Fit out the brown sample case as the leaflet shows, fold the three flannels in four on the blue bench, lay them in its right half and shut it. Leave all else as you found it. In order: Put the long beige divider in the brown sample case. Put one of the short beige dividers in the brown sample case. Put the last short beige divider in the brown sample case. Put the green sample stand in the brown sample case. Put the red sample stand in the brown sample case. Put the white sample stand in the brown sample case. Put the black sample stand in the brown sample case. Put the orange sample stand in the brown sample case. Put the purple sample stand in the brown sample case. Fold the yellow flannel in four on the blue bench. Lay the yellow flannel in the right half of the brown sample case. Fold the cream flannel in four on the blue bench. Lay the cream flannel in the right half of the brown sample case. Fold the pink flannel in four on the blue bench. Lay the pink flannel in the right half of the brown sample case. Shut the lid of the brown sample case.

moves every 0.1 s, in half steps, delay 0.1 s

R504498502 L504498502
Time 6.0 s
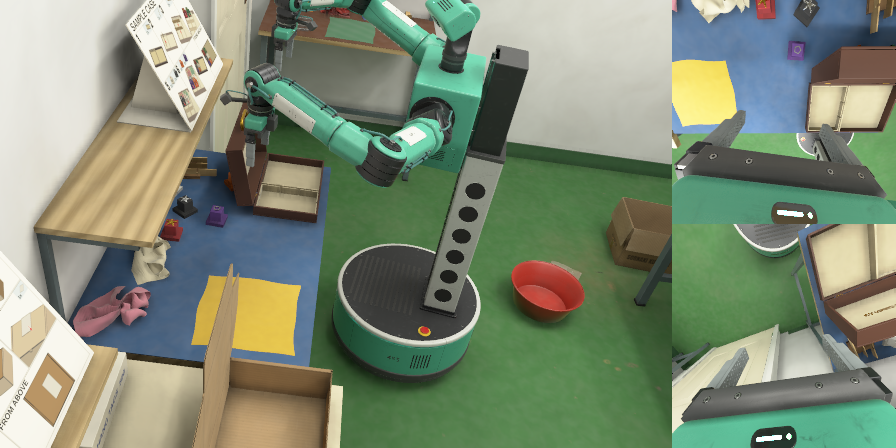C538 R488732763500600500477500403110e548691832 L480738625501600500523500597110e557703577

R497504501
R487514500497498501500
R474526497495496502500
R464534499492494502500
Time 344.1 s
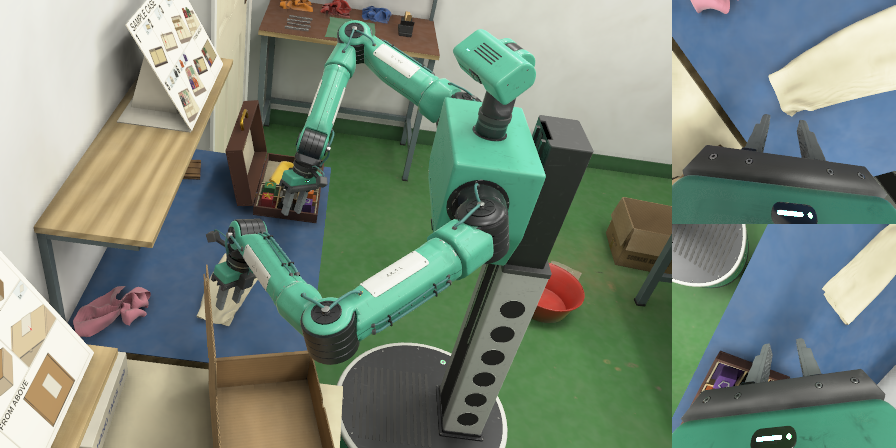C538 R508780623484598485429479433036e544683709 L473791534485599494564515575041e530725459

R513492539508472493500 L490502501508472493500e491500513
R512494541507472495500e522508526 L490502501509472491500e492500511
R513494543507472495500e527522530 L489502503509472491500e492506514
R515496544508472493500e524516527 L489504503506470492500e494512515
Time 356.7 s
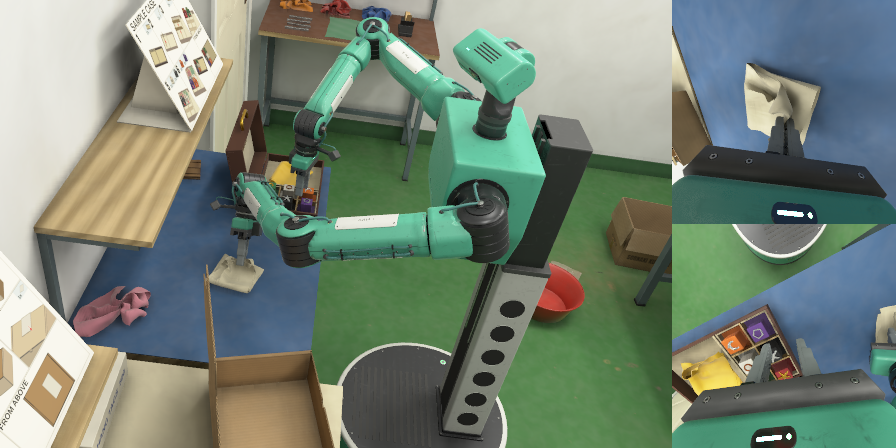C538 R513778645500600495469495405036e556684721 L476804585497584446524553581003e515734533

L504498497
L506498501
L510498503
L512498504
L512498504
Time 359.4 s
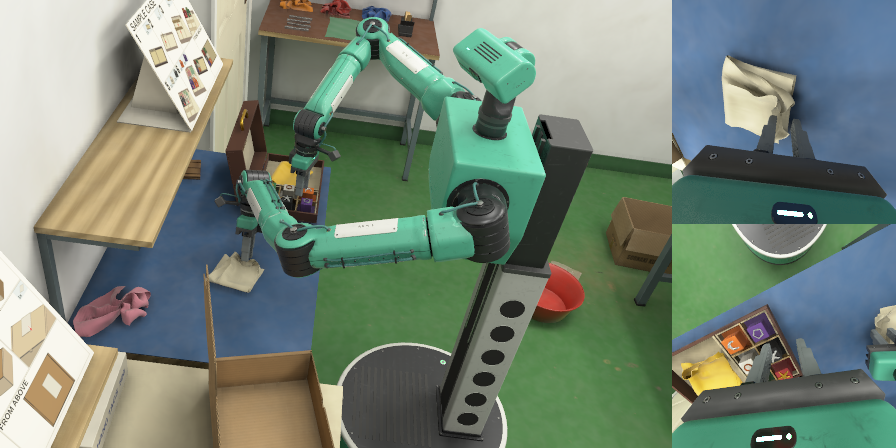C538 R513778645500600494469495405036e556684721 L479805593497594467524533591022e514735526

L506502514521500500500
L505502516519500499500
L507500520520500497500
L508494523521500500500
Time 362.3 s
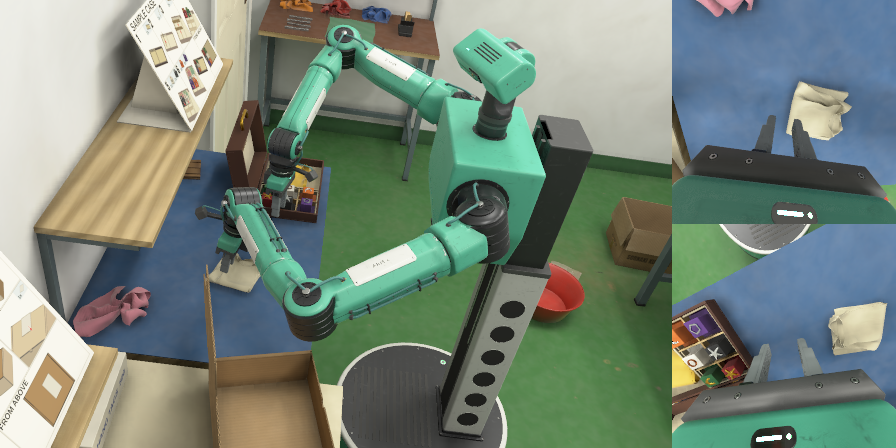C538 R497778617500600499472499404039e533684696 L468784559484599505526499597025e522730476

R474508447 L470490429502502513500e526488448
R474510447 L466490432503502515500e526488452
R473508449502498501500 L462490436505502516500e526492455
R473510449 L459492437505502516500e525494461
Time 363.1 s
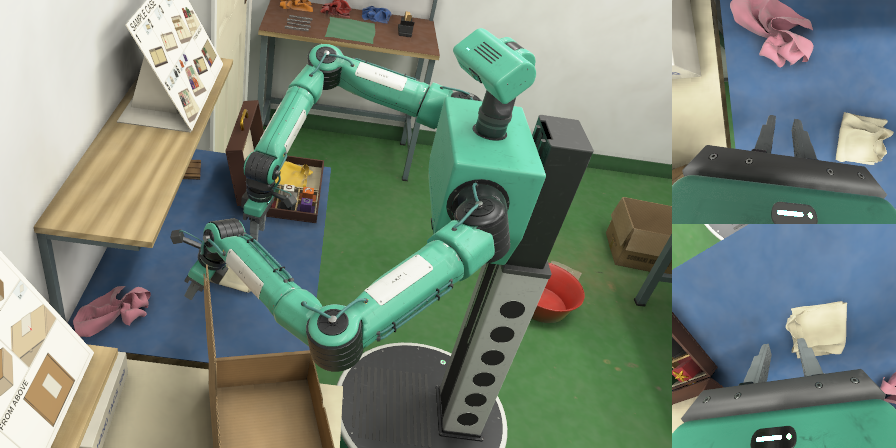C538 R485783594501600502473502404039e521689672 L451781530464593511530500595025e533726456

R476516451502498501500 L454492450504502514500
R476518451502498501500 L463494460503502511500
R475518450502500501500 L474496472502502508500
R476520451502500501500 L487496486500500504500
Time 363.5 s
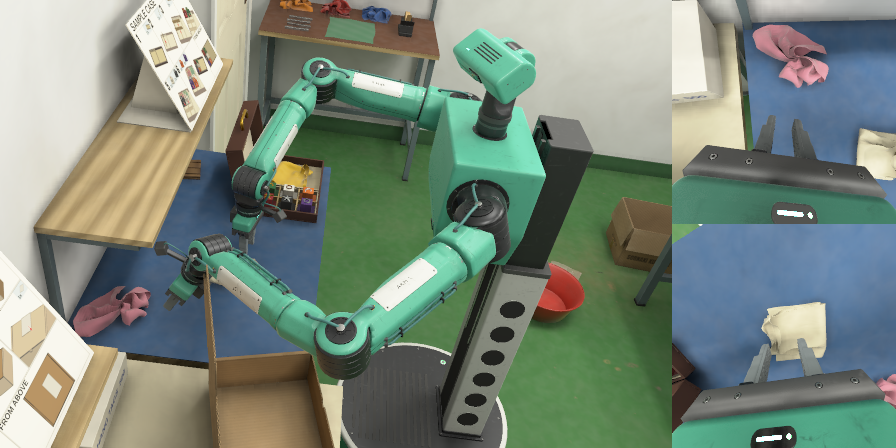C538 R479787583501600503474503403039e517694659 L441780519456589515531499595025e537726452

R477520454502498501500e492526434 L497498496
R479522455502498501500e495526434 Le494504506
R480520457502500501500
R486516467502500501500
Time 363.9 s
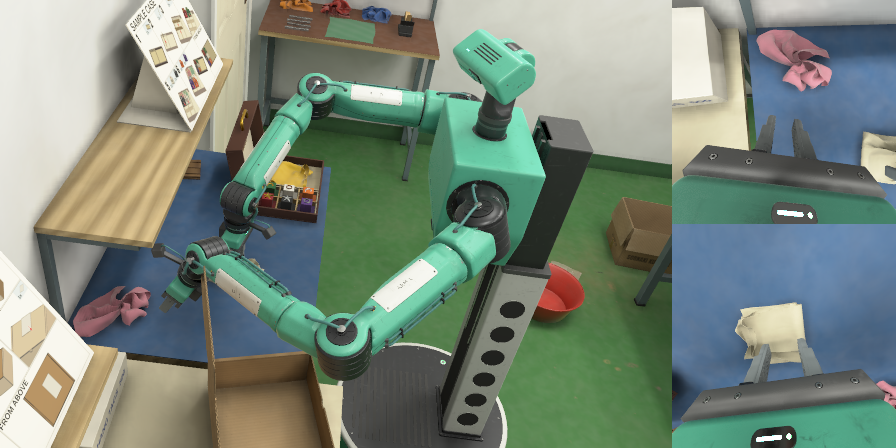C538 R473793571501600505475505403039e516701643 L440780518455588515531500595025e537726452

R492510477
R495504488
hold
hold
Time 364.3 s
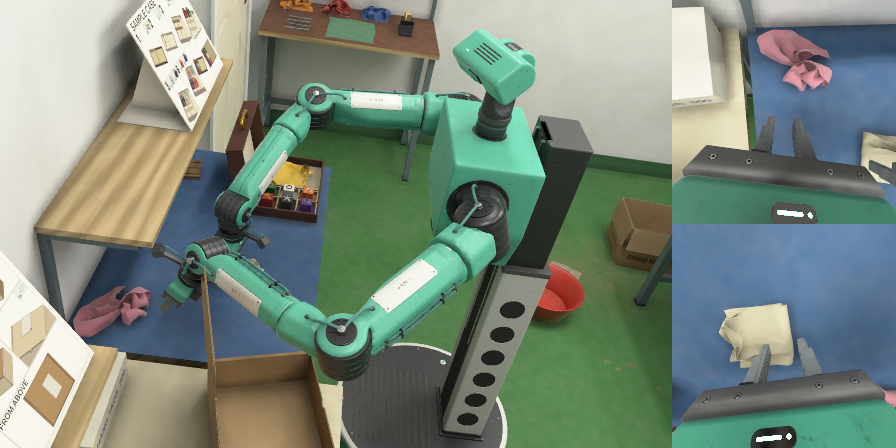C538 R472795568501600506475506403039e516703639 L440780518455588515531500595025e537726452

hold
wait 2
R502496505 L503496504
hold
hold
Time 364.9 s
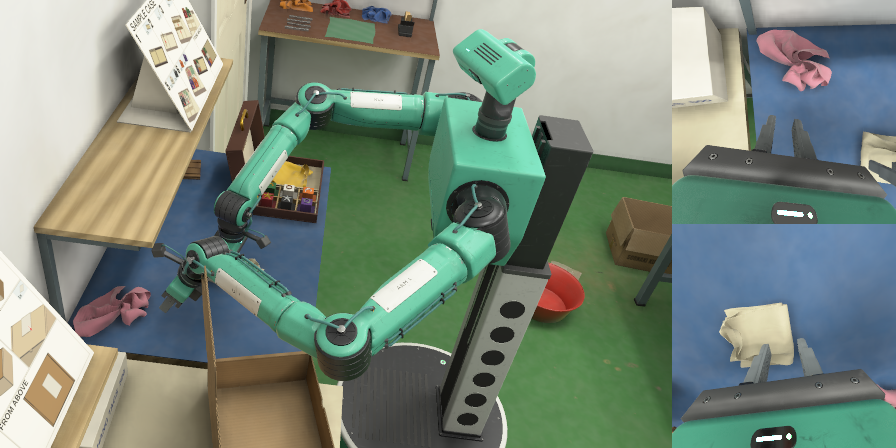C538 R472794568501600506475506403039e516703639 L440780518455588515531500595025e537726452

hold
R501504503500500500497 L505498507
R501508503 L509498512
R503514504 L516500517
R503516504 L519500519
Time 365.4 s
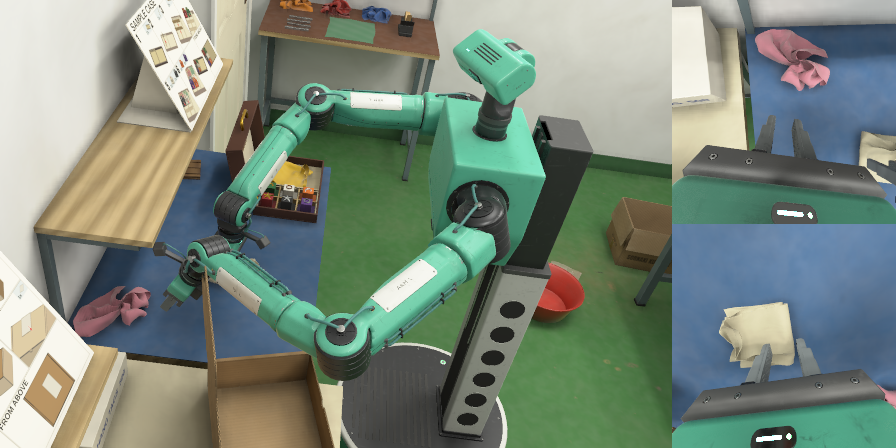C538 R471796569501600506475506403036e516704639 L441780519455588515531500595025e537726452

R501518503 L520500522e495498504
R501518503 L520498522
R501516503 L516498517
R503510504 L511500513
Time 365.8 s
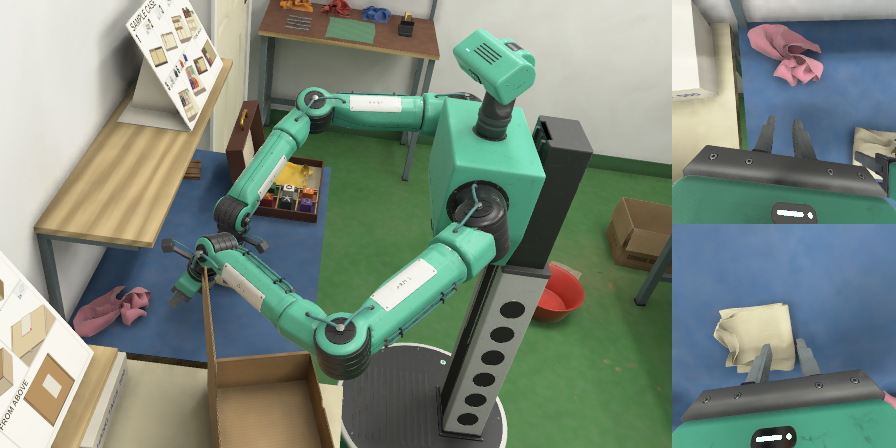C538 R471800569501600506475506403036e516706638 L445781524455588515531500595025e537726452

R503504504 L507498508
hold
R502498501
hold
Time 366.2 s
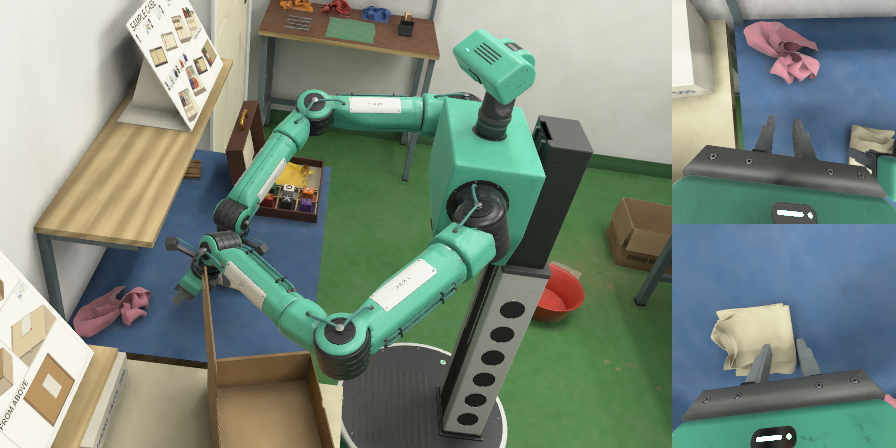C538 R471801569501600506475506403036e516708638 L446781525455588515531500595025e537727452

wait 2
R504504502
R504514502
R501520503
R501520503
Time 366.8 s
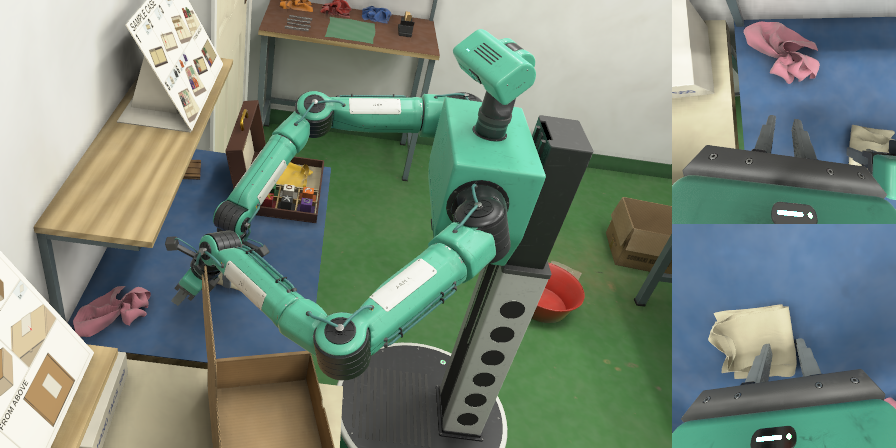C538 R471804569501600506475506403036e516709638 L446781525455588515531500595025e537727452

R502518501
R504516502
R503514504
R503512504
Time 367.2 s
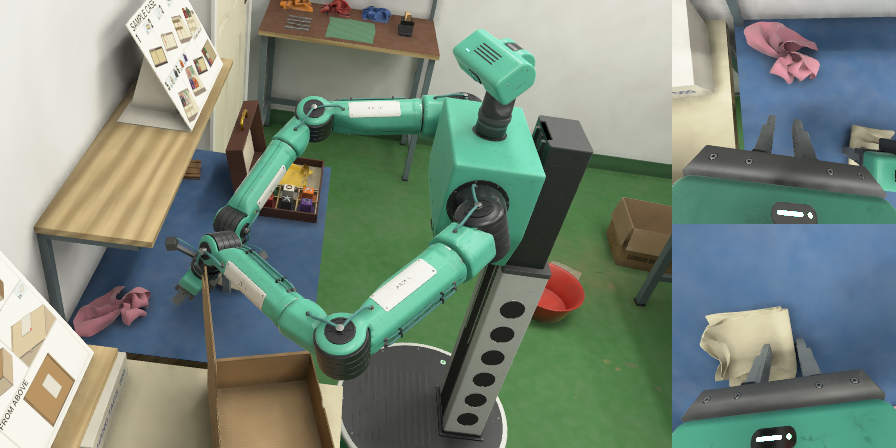C538 R471807569501600505475505403036e517712637 L446781525455588515531500595025e537727452

hold
R503508504
R503506504
hold
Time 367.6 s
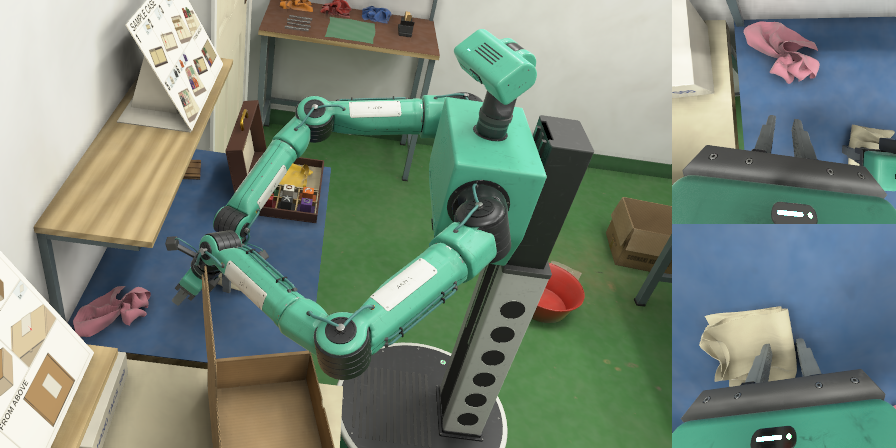C538 R471807569501600505475505403036e517712637 L446781525455588515531500595025e537727452

R503504504
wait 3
R502502505502500501496
R502502508
R504502509500500500496
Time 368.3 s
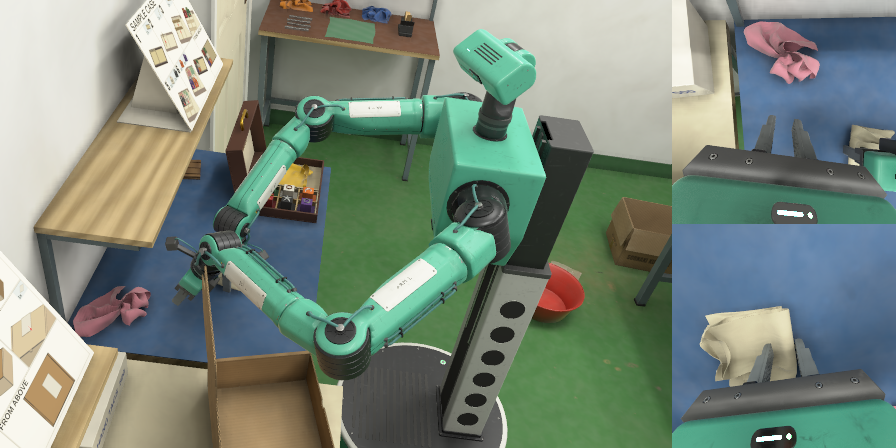C538 R471807569500600505475505403033e517712637 L446781525455588515531500595025e537727452

R505504512
R504502509500500500496
R504502509
R502504508500500500496
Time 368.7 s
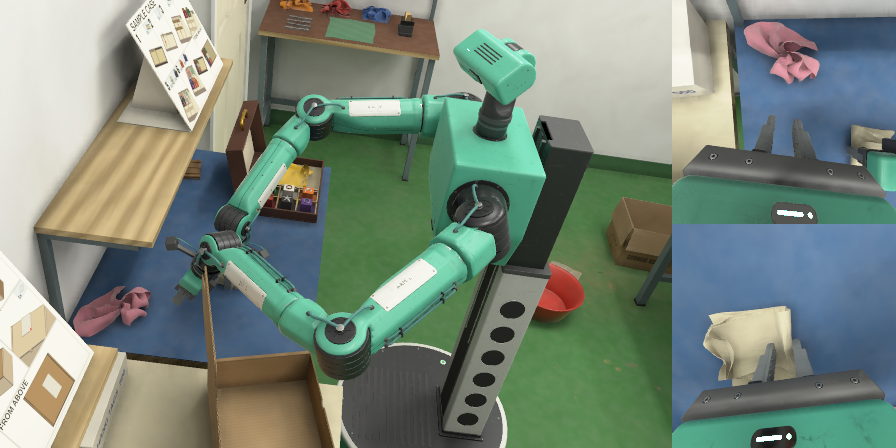C538 R472807570501600505475505403024e516711639 L446781525455588515531500595025e537727452

R502504508
R502504508500500500496
R504502509
R504504509502500501496
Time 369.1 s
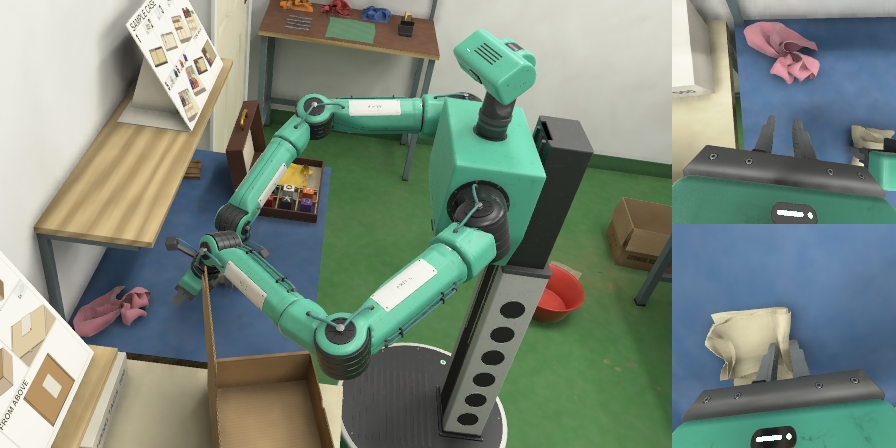C538 R472807571501600505475505403017e516711639 L446781525455588515531500595025e537727452

R503504511
R503504511500500500496
R503504511
R504504509500500500497
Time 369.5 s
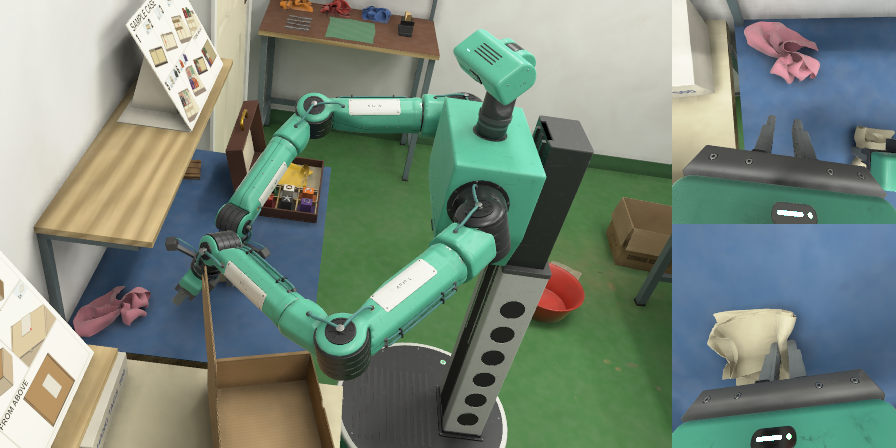C538 R472807572500600505475505403012e516711640 L446781525455588515531500595025e537727452

hold
R502504505500500500497
hold
R502504505500502500497
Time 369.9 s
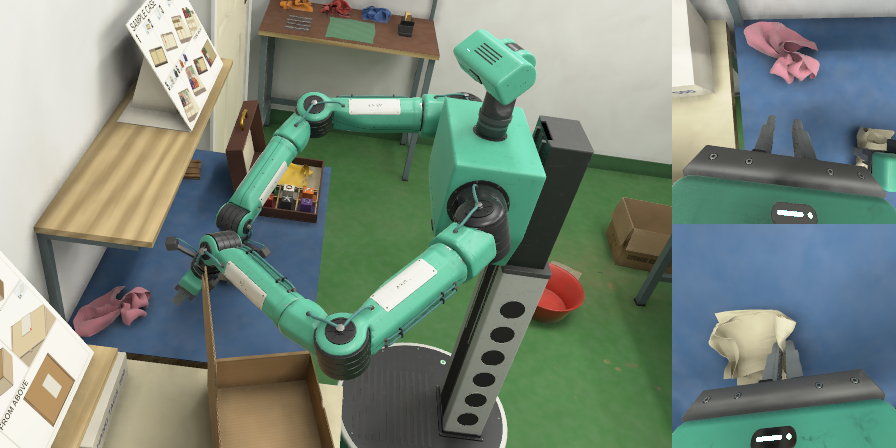C538 R472807572500600505475505403006e516711641 L446781525455588515531500595025e537727452

hold
hold
R502490505
R503478511502500501500
